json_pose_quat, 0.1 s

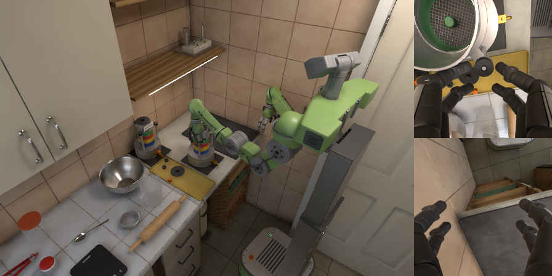R 445 -295 190, 0 0 -100, 8 100 0, 105, tips 19 -61 146, 18 61 146, -18 61 147, -18 -61 147. L 625 195 233, 0 0 -100, -100 5 0, 34, tips 19 25 147, 18 -25 146, -18 -22 146, -18 22 146. Base. Camera -243 982 1221, 54 -55 -63, -71 -70 0
{"right": {"position": [0.445, -0.295, 0.190], "rotation": [0.002, -0.039, -0.999, 0.002], "gripper": 0.105, "thumb": [0.019, -0.061, 0.146], "index": [0.018, 0.061, 0.146], "middle": [-0.018, 0.061, 0.147], "ring": [-0.018, -0.061, 0.147]}, "left": {"position": [0.625, 0.195, 0.233], "rotation": [0.002, 0.688, -0.726, 0.000], "gripper": 0.034, "thumb": [0.019, 0.025, 0.147], "index": [0.018, -0.025, 0.146], "middle": [-0.018, -0.022, 0.146], "ring": [-0.018, 0.022, 0.146]}, "base": [0.000, 0.000, 0.000]}

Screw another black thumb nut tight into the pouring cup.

{"right": {"gripper": 0.106, "thumb": [0.018, -0.061, 0.146], "index": [0.018, 0.061, 0.147], "ring": [-0.018, -0.062, 0.147]}, "left": {"gripper": 0.033, "thumb": [0.018, 0.025, 0.147], "index": [0.018, -0.024, 0.147], "middle": [-0.018, -0.025, 0.147], "ring": [-0.018, 0.025, 0.146]}}
